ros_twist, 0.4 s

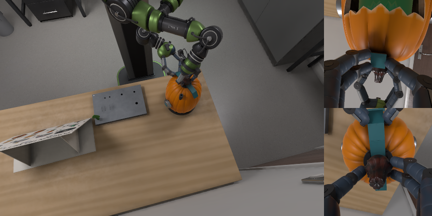R 482 189 253, 0 0 -100, -40 92 0, 35, tips 0 -26 145, 12 27 146, -12 25 146. L 407 161 217, 91 22 -34, -23 97 0, 19, tips 0 19 145, 12 -18 146, -12 -16 146. Base. Camera 851 -20 959, -35 9 -93, 23 97 1

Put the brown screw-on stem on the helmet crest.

right_twist: {linear: {x: -0.003, y: 0.000, z: 0.015}, angular: {x: 0.00, y: 0.00, z: 0.00}}
right_gripper: {position: 0.034}
right_thumb: {thumb_x: 0.000, thumb_y: -0.033, thumb_z: 0.009}
right_index: {index_x: 0.000, index_y: 0.027, index_z: 0.006}
right_middle: {middle_x: 0.000, middle_y: 0.023, middle_z: 0.004}
left_twist: {linear: {x: 0.000, y: 0.000, z: 0.000}, angular: {x: 0.00, y: 0.00, z: 0.00}}
left_gripper: {position: 0.003}
left_thumb: {thumb_x: 0.000, thumb_y: 0.000, thumb_z: 0.000}
left_index: {index_x: 0.000, index_y: 0.003, index_z: -0.001}
left_middle: {middle_x: 0.000, middle_y: 0.005, middle_z: -0.002}
cmd_vel: {linear: {x: 0.000, y: 0.000}, angular: {z: 0.000}}
